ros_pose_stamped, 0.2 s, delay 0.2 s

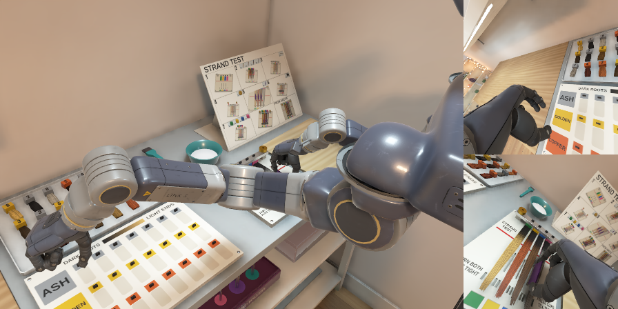R 447 -93 52, 0 0 -100, 100 -1 0, 28, tips 15 17 124, 16 74 125, 6 45 63, -10 43 56, -22 42 50. L 457 525 165, 0 -1 -100, -71 -70 1, 36, tips 16 -21 124, 24 -72 126, 6 -72 125, -10 -40 66, -22 -39 60. Base. Camera -43 627 692, 58 -59 -56, -70 -72 3
right_pose: {position: {x: 0.4472, y: -0.0931, z: 0.0523}, orientation: {x: -0.712, y: -0.703, z: 0.000, w: 0.002}}
right_gripper: {position: 0.0278}
right_thumb: {thumb_x: 0.0153, thumb_y: 0.0167, thumb_z: 0.1242}
right_index: {index_x: 0.0156, index_y: 0.0744, index_z: 0.1251}
right_middle: {middle_x: 0.0062, middle_y: 0.0445, middle_z: 0.0628}
right_ring: {ring_x: -0.0103, ring_y: 0.0426, ring_z: 0.0558}
right_little: {little_x: -0.0220, little_y: 0.0420, little_z: 0.0505}
left_pose: {position: {x: 0.4567, y: 0.5254, z: 0.1648}, orientation: {x: 0.923, y: -0.384, z: 0.000, w: 0.003}}
left_gripper: {position: 0.0358}
left_thumb: {thumb_x: 0.0155, thumb_y: -0.0212, thumb_z: 0.1239}
left_index: {index_x: 0.0239, index_y: -0.0717, index_z: 0.1256}
left_middle: {middle_x: 0.0061, middle_y: -0.0723, middle_z: 0.1250}
left_ring: {ring_x: -0.0102, ring_y: -0.0405, ring_z: 0.0658}
left_little: {little_x: -0.0216, little_y: -0.0389, little_z: 0.0596}
base: {forward: 0.0000, left: 0.0000, turn_left: 0.000}

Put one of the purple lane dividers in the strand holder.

right_pose: {position: {x: 0.4473, y: -0.0944, z: 0.0446}, orientation: {x: -0.712, y: -0.703, z: -0.001, w: 0.002}}
right_gripper: {position: 0.0127}
right_thumb: {thumb_x: 0.0159, thumb_y: 0.0299, thumb_z: 0.1224}
right_index: {index_x: 0.0170, index_y: 0.0597, index_z: 0.1221}
right_middle: {middle_x: 0.0062, middle_y: 0.0446, middle_z: 0.0627}
right_ring: {ring_x: -0.0105, ring_y: 0.0429, ring_z: 0.0557}
right_little: {little_x: -0.0216, little_y: 0.0420, little_z: 0.0503}
left_pose: {position: {x: 0.4567, y: 0.5254, z: 0.1649}, orientation: {x: 0.923, y: -0.384, z: 0.000, w: 0.003}}
left_gripper: {position: 0.0360}
left_thumb: {thumb_x: 0.0155, thumb_y: -0.0213, thumb_z: 0.1240}
left_middle: {middle_x: 0.0059, middle_y: -0.0725, middle_z: 0.1249}
left_ring: {ring_x: -0.0102, ring_y: -0.0407, ring_z: 0.0653}
left_little: {little_x: -0.0209, little_y: -0.0395, little_z: 0.0596}
base: {forward: -0.0001, left: 0.0000, turn_left: 0.000}
